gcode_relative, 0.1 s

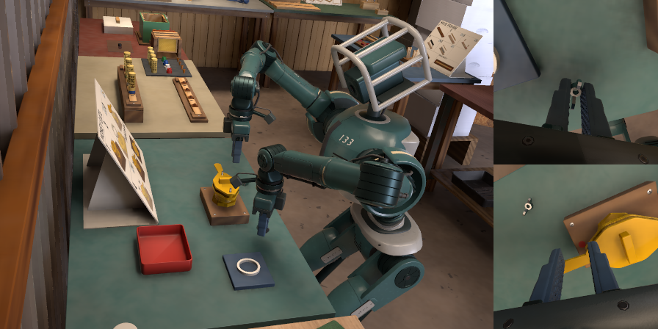R 405 -36 143, -1 0 -100, 9 100 0, 28. L 362 197 50, -2 0 -100, -44 -90 0, 13. Base. Camera 688 1220 787, -22 -86 -46, -98 18 12

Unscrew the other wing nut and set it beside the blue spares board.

T1 G91 G1 X8.1 Y16.6 Z0.9 A0.0 B0.2 C3.2 S28.3
T2 G91 G1 X-0.2 Y-0.4 Z-8.8 A0.0 B0.0 C0.0 S0.0
